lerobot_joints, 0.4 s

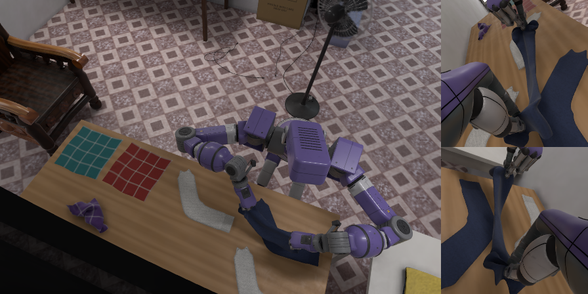R joints 113 64 -59 144 86 -74 30, 369 -105 967, 0 0 -100, 63 77 0, 0, tips 15 38 125, 17 51 125, 7 45 63, -10 43 55. L joints 109 60 -59 118 107 -76 -24, 437 134 967, 2 0 -100, -15 99 0, 0, tips 15 -37 125, 17 -52 126, 6 -45 62, -10 -43 56. Torso joints 326. Base. Camera 827 -38 2184, -47 -21 -86, -42 91 1
{"right_j1.pos": 112.5, "right_j2.pos": 63.8, "right_j3.pos": -59.3, "right_j4.pos": 143.9, "right_j5.pos": 86.2, "right_j6.pos": -74.0, "right_j7.pos": 30.3, "right_grip.pos": 0, "right_thumb_x.pos": 15.2, "right_thumb_y.pos": 37.6, "right_thumb_z.pos": 124.8, "right_index_x.pos": 16.7, "right_index_y.pos": 50.9, "right_index_z.pos": 125.5, "right_middle_x.pos": 6.6, "right_middle_y.pos": 44.9, "right_middle_z.pos": 62.8, "right_ring_x.pos": -10.3, "right_ring_y.pos": 43.0, "right_ring_z.pos": 55.5, "left_j1.pos": 109.3, "left_j2.pos": 59.6, "left_j3.pos": -58.8, "left_j4.pos": 117.9, "left_j5.pos": 107.1, "left_j6.pos": -75.8, "left_j7.pos": -24.2, "left_grip.pos": 0, "left_thumb_x.pos": 14.7, "left_thumb_y.pos": -37.0, "left_thumb_z.pos": 125.4, "left_index_x.pos": 16.5, "left_index_y.pos": -51.8, "left_index_z.pos": 125.7, "left_middle_x.pos": 6.1, "left_middle_y.pos": -44.8, "left_middle_z.pos": 62.4, "left_ring_x.pos": -10.1, "left_ring_y.pos": -43.0, "left_ring_z.pos": 55.6, "t1.pos": 325.5, "forward.pos": 0.0, "left.pos": 0.0, "turn_left.pos": 0.0}

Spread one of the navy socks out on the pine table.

{"right_j1.pos": 112.6, "right_j2.pos": 63.7, "right_j3.pos": -59.3, "right_j4.pos": 143.9, "right_j5.pos": 86.1, "right_j6.pos": -74.0, "right_j7.pos": 30.4, "right_grip.pos": 0, "right_thumb_x.pos": 18.9, "right_thumb_y.pos": 67.1, "right_thumb_z.pos": 111.0, "right_index_x.pos": 22.5, "right_index_y.pos": 22.3, "right_index_z.pos": 109.9, "right_middle_x.pos": 6.6, "right_middle_y.pos": 44.6, "right_middle_z.pos": 63.4, "right_ring_x.pos": -10.3, "right_ring_y.pos": 43.0, "right_ring_z.pos": 55.4, "left_j1.pos": 109.3, "left_j2.pos": 59.7, "left_j3.pos": -58.8, "left_j4.pos": 117.9, "left_j5.pos": 107.2, "left_j6.pos": -75.8, "left_j7.pos": -24.3, "left_grip.pos": 0, "left_thumb_x.pos": 17.6, "left_thumb_y.pos": -62.6, "left_thumb_z.pos": 115.3, "left_index_x.pos": 21.3, "left_index_y.pos": -27.5, "left_index_z.pos": 115.1, "left_middle_x.pos": 6.1, "left_middle_y.pos": -44.8, "left_middle_z.pos": 62.8, "left_ring_x.pos": -10.1, "left_ring_y.pos": -42.5, "left_ring_z.pos": 55.7, "t1.pos": 325.5, "forward.pos": 0.0, "left.pos": 18.9, "turn_left.pos": 0.0}
